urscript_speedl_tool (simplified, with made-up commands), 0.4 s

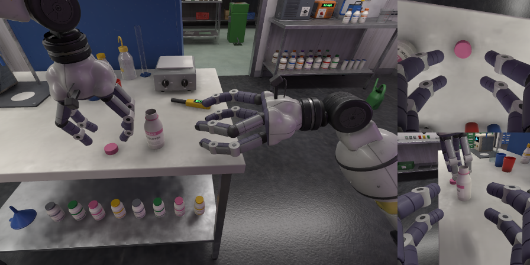R 29 325 457, -97 20 16, 16 0 99, 90, tips 30 -58 234, 29 58 234, -29 58 234, -29 -58 235. L -286 374 479, 0 99 11, -99 1 -16, 79, tips 30 53 234, 29 -51 234, -29 -50 235, -29 49 234. Camera 436, 0 62 78, 100 0 0

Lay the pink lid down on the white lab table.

right: speedl(in_tool([0.000, 0.000, 0.000, 0.00, 0.00, 0.00]), a=5)
right: rq_move(140)
right: set_thumb([0.000, 0.000, 0.000])
right: set_index([0.000, 0.000, 0.000])
right: set_middle([0.000, 0.000, 0.000])
right: set_ring([0.000, 0.000, 0.000])
left: speedl(in_tool([0.050, 0.044, -0.179, 0.09, -0.37, -0.01]), a=5)
left: rq_move(129)
left: set_thumb([0.000, 0.029, 0.000])
left: set_index([0.000, -0.030, 0.000])
left: set_middle([0.000, -0.031, 0.000])
left: set_ring([0.000, 0.031, 0.000])
